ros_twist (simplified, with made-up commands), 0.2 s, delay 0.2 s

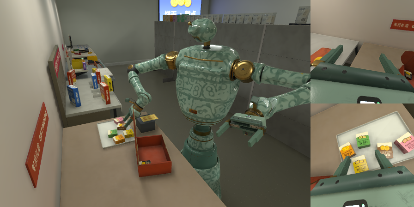R 423 -350 96, 55 -36 -75, -55 -83 -1, 74. L 514 381 356, 97 -12 -22, -16 -96 -21, 110. Base. Camera 1104 552 742, -67 -62 -42, -67 74 -1

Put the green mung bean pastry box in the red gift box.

right_twist: {linear: {x: 0.069, y: -0.055, z: -0.041}, angular: {x: -0.04, y: -0.04, z: 0.02}}
right_gripper: {position: 0.073}
left_twist: {linear: {x: 0.000, y: 0.000, z: 0.000}, angular: {x: 0.00, y: 0.00, z: 0.00}}
left_gripper: {position: 0.110}
cmd_vel: {linear: {x: 0.000, y: 0.000}, angular: {z: 0.00}}
